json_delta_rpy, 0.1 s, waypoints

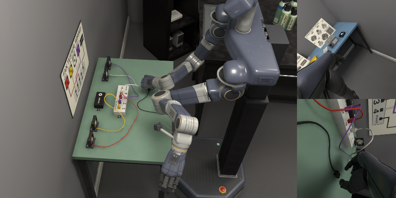R 444 -132 40, -7 -63 -77, 99 -10 0, 16, tips 15 25 124, 15 69 126, 6 43 74, -10 40 66, -22 39 59. L 326 557 256, 0 -1 -100, -37 -93 1, 96, tips 15 12 123, 21 -106 124, 4 -106 125, -13 -107 122, -28 -104 102. Base. Camera 367 1136 1358, 4 -66 -75, -100 -7 0

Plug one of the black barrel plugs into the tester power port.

{"right": {"position": {"x": 0.2, "y": -1.1, "z": -10.3}, "rotation": {"roll": -3.2, "pitch": 0.2, "yaw": 0.1}, "thumb": {"thumb_x": 0.7, "thumb_y": 0.0, "thumb_z": 0.1}, "index": {"index_x": -0.3, "index_y": 0.4, "index_z": 0.0}, "middle": {"middle_x": -0.1, "middle_y": 0.1, "middle_z": 0.3}, "ring": {"ring_x": 0.0, "ring_y": -0.1, "ring_z": 0.0}, "little": {"little_x": 0.0, "little_y": 0.1, "little_z": -0.2}}, "left": {"position": {"x": 0.0, "y": 0.0, "z": -0.1}, "rotation": {"roll": 0.1, "pitch": 0.0, "yaw": -0.1}}, "base": {"forward": 0.9, "left": -0.1, "turn_left": 0.0}}
